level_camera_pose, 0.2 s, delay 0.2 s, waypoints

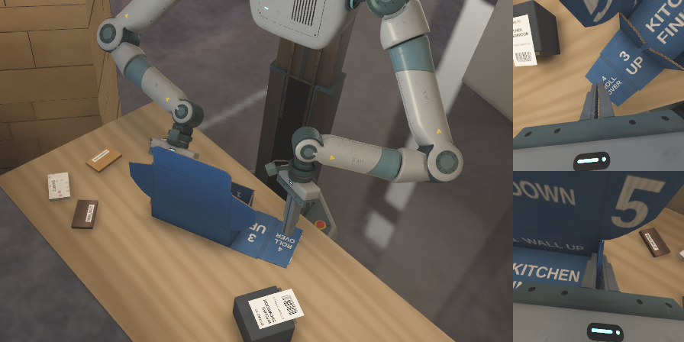R -153 1220 1012, -27 71 -65, -93 0 38, 9. L 206 1177 910, -5 96 -27, -45 22 87, 4. Base. Camera 1262, 7 72 69, 99 -10 0
R462805503473571435407500538009 L551794478495596473455522587004 B500500500

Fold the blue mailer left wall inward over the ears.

R462805503473570434407500538000 L559809463500600500408500539000
